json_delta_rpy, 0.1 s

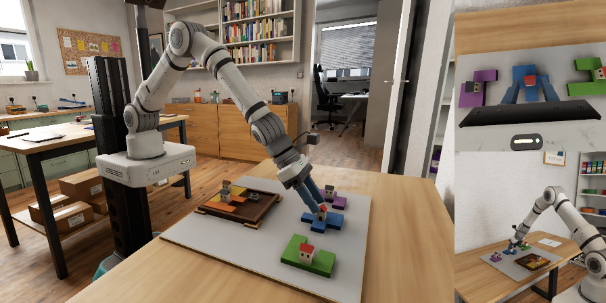R 781 -11 63, 58 7 -81, 12 -99 0, 46. Base. Camera 964 -606 368, -59 76 -27, 79 61 -4

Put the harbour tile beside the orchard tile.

{"arm": {"position": {"x": 3.4, "y": 0.2, "z": -5.0}}}
